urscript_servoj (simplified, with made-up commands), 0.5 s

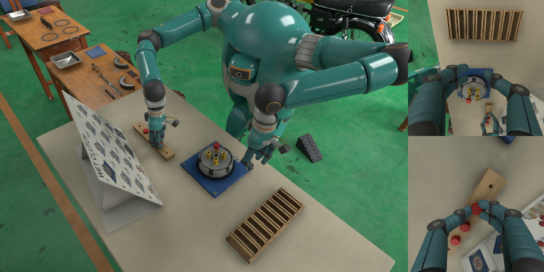R joints 88 33 -70 81 78 -85 30, 523 -33 39, 5 3 -100, 82 57 6, 10, tips 0 -15 145, 12 12 146, -12 12 147. L joints 137 89 -123 110 -68 76 36, 427 347 205, -1 1 -100, 100 -1 -1, 27, tips 0 23 145, 12 -22 146, -12 -22 146. Torso joints 461. Base. Camera 882 630 848, -46 -52 -72, -76 65 1
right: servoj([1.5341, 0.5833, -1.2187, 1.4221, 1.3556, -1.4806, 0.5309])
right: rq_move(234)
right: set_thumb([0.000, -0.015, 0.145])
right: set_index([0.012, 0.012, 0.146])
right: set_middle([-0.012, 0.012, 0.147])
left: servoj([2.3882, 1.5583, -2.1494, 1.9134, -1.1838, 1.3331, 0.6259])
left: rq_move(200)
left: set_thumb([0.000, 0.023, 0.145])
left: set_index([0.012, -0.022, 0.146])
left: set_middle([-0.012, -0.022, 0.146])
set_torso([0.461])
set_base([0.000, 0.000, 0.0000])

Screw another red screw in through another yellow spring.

right: servoj([1.5548, 0.5928, -1.2069, 1.4328, 1.3769, -1.5000, 0.4712])
right: rq_move(255)
right: set_thumb([0.000, 0.005, 0.135])
right: set_index([0.012, -0.003, 0.140])
right: set_middle([-0.012, -0.005, 0.139])
left: servoj([2.3899, 1.5601, -2.1491, 1.9155, -1.1845, 1.3342, 0.6272])
left: rq_move(199)
left: set_thumb([0.000, 0.024, 0.145])
left: set_middle([-0.012, -0.021, 0.146])
set_base([0.000, 0.000, 0.0002])
